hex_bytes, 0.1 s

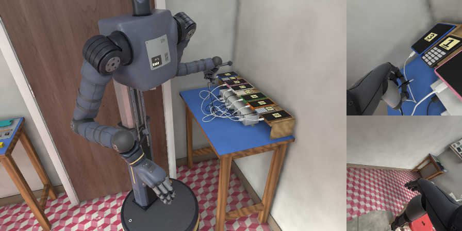R -89 661 548, 0 100 0, 88 0 -48, 96, tips 15 -12 123, 21 106 124, 4 106 125, -13 107 122, -28 104 102. L 234 714 1510, -1 100 2, 20 2 -98, 0, tips 17 -37 106, 19 -54 108, 7 -45 63, -10 -43 56, -22 -42 51. Base. Camera 830, -3 54 84, 100 5 0

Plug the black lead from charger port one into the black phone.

8008008008008008000008008008008008008008008008008008008008008008008717BB8278057F97D9FFF800800800800800800800800800800800800800800800800800800
